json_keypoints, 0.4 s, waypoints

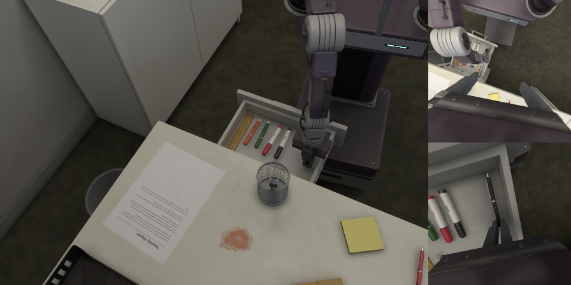R 415 -77 33, 3 1 -100, 18 98 1, 8. L 401 71 634, 0 0 -100, 0 100 0, 110. Camera 1067 -46 1219, -46 -26 -85, -33 94 -11
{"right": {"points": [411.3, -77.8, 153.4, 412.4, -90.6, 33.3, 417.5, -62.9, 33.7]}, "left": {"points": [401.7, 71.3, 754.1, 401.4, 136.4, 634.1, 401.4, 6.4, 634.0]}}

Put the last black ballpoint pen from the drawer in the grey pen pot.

{"right": {"points": [409.1, -104.3, 286.4, 446.3, -107.8, 171.7, 449.0, -82.9, 174.6]}, "left": {"points": [401.3, 71.4, 754.2, 401.2, 136.5, 634.2, 401.2, 6.5, 634.2]}}
